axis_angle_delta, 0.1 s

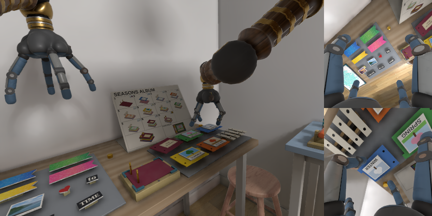R 541 -205 872, 0 0 -100, 100 -1 0, 97, tips 0 -58 179, 140 0 163, 0 58 179, -144 0 159. L 624 462 1110, 5 -4 -100, 14 -99 4, 195, tips 0 110 179, 110 0 179, 0 -110 179, -110 0 179. Base. Camera 32 482 1125, 79 -58 -19, -60 -80 -8

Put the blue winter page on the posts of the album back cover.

right position: -0.2 0.0 -1.1; rotation: 0.99 -0.17 0.00 1.0; gripper: 9.7; thumb: 0.0 0.0 -0.1; index: 0.5 0.0 -0.4; middle: 0.0 0.0 0.0; ring: -0.2 0.0 -0.2
base: 0.0 0.0 0.0
